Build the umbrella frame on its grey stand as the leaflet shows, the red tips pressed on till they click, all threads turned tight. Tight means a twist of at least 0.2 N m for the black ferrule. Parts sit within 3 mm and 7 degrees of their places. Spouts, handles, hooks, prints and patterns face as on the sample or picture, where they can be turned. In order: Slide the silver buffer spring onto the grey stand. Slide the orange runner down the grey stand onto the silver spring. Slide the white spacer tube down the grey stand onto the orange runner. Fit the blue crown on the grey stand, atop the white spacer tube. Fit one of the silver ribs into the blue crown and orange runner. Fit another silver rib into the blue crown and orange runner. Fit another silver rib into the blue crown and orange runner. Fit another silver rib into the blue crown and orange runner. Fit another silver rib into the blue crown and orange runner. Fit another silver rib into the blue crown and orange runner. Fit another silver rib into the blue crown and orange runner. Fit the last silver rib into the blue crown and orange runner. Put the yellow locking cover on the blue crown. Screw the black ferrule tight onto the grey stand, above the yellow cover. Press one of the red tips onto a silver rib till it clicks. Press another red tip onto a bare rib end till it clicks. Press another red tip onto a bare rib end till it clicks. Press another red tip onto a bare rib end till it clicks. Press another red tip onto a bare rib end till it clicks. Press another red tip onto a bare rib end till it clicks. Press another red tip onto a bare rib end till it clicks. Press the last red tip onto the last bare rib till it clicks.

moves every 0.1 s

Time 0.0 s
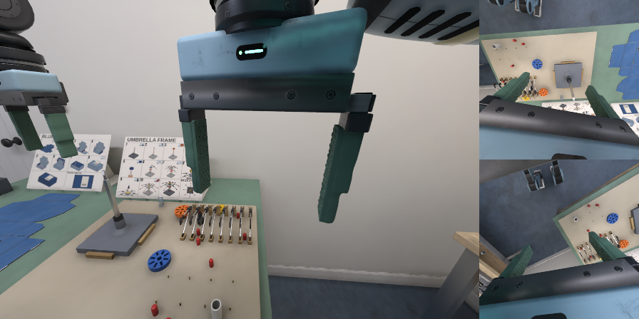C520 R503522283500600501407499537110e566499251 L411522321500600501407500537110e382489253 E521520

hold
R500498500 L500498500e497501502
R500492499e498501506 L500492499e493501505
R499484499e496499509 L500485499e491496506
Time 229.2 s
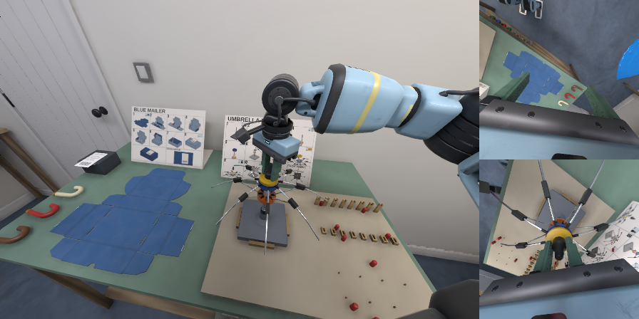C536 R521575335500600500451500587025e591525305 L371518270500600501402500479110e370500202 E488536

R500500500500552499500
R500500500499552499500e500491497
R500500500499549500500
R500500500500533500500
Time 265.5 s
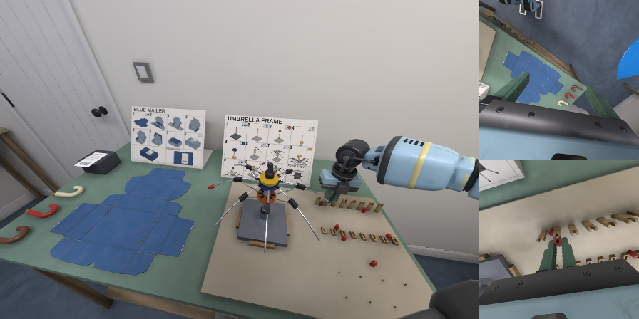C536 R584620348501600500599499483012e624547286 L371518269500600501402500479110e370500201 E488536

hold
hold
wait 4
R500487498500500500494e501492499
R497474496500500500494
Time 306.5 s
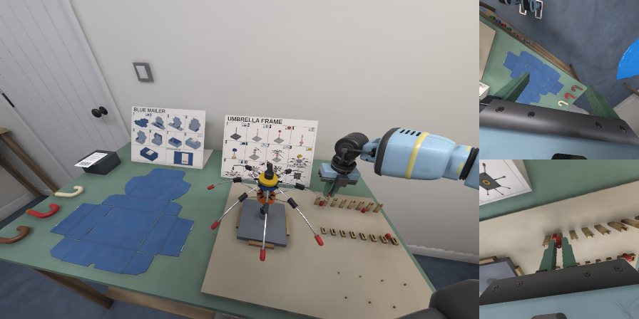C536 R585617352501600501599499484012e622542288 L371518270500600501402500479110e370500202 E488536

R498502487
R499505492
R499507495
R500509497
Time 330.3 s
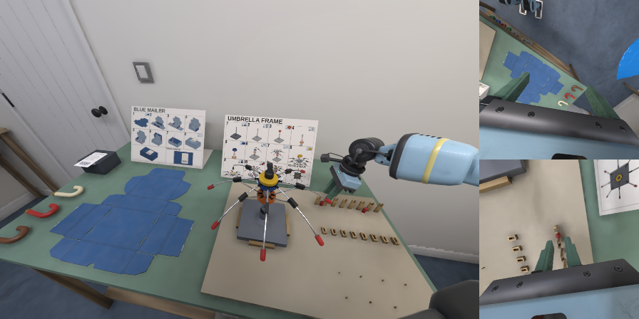C536 R583617352479598504517500599022e626542283 L371518269500600501402500479110e370500201 E488536

R499515500
R498519500
R497518500
R498513500
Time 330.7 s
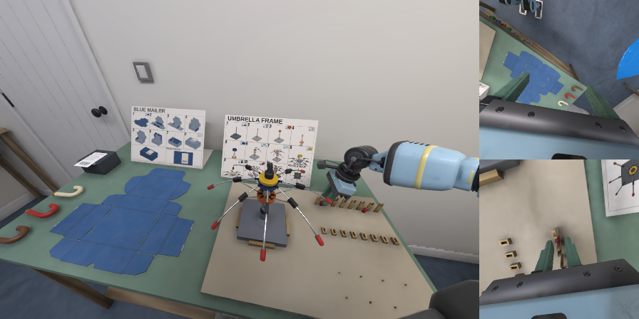C536 R582625352479598504517500599022e625545285 L371518269500600501402500479110e370500201 E488536

R498508500
R498504501
R499504500
hold
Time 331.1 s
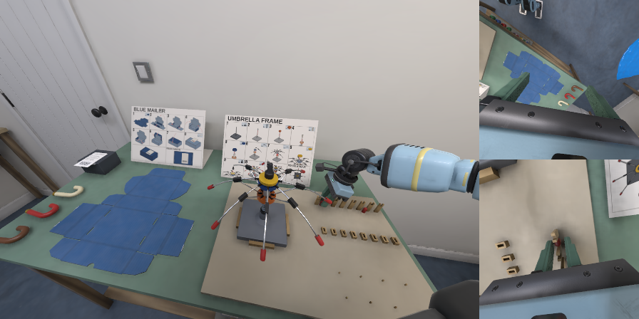C536 R582627352479598504517500599022e624546286 L371518269500600501402500479110e370500201 E488536

R500501500
R500500500500500500497
R500500500
R500500500500500500497
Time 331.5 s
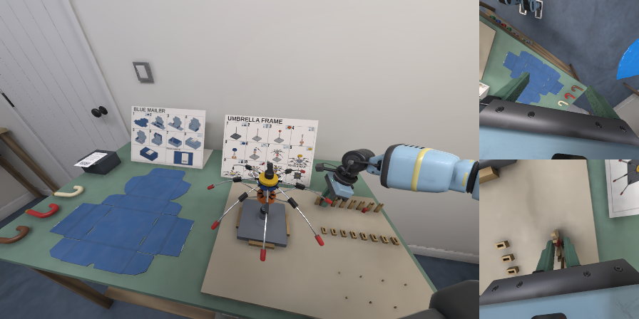C536 R582627352479598504517500599019e624546286 L371517269500600501402500479110e370500201 E488536

hold
R500500500500500500497
hold
R500500500500500500497
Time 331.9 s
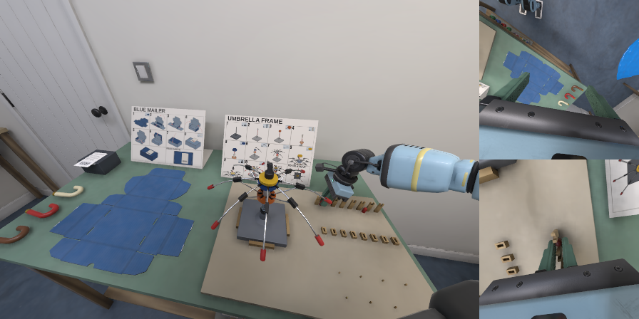C536 R582627352479598504517500599012e624546286 L371518269500600501402500479110e370500201 E488536

hold
hold
hold
R499491499
R497482498
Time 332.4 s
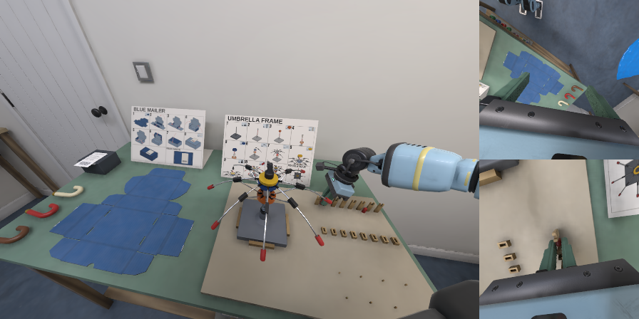C536 R582626352479598504517500599012e625545285 L371518269500600501402500479110e370500201 E488536

R498475498
R500473499500498499500
R501479498502486497500e501490498
R501487496504473496500e500492499
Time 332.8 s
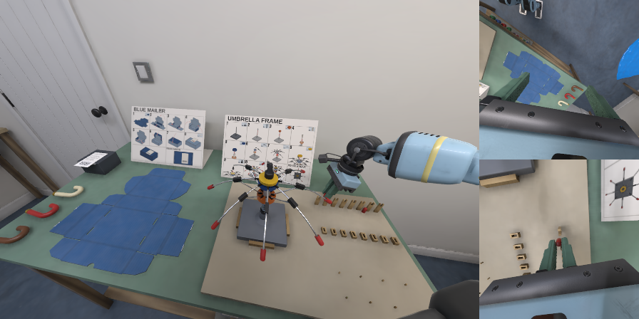C536 R582615351482598503502497600012e626542284 L371518269500600501402500479110e370500202 E488536

R502495495505464495500
R503500494505459494500
R502503493505458493500
R502502494504457494500
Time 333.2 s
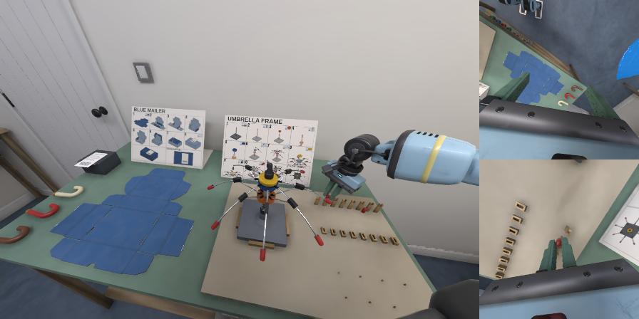C536 R582615349490599502443493582012e626542284 L371518270500600501402500479110e370500202 E488536

R503503494503457494500e499497501
R503503494502457494500e498496502
R503502495501458494500e498499502
R503502499501461495500e498500502
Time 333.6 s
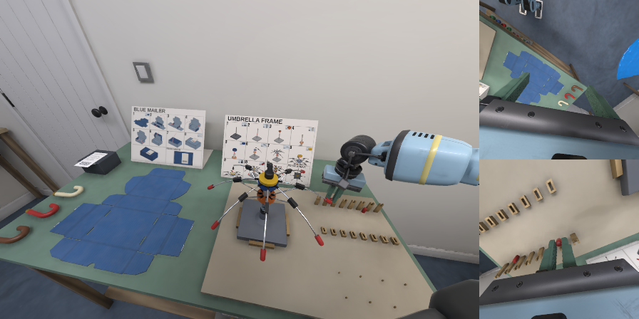C536 R584616347498600500405498531012e625541284 L371518270500600501402500479110e370500202 E488536

R503503509500476497500
R503503518500491499500
R502502519500498500500
R502502516
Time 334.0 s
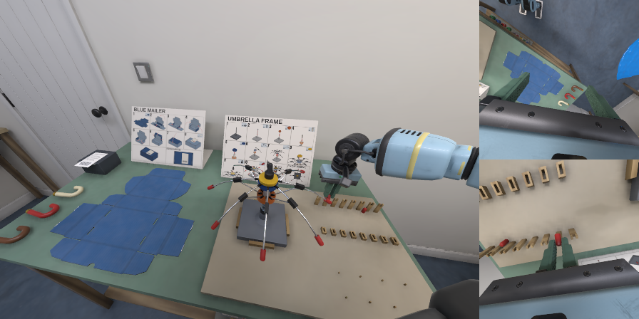C536 R585617353500600500401500516012e622541288 L371518270500600501402500479110e370500202 E488536

R502503512
R501505507
R501508503
R501509501
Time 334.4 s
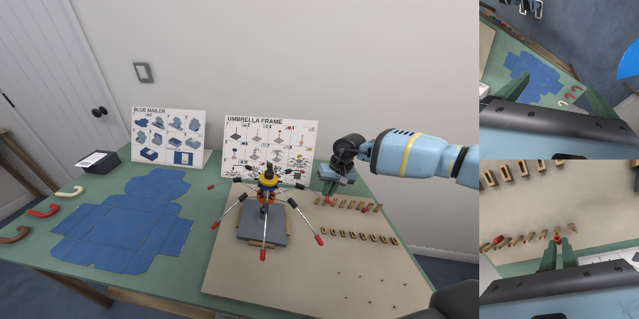C536 R585619356500600500401500517012e620542291 L371518270500600501402500479110e370500202 E488536

R500507500
hold
hold
hold
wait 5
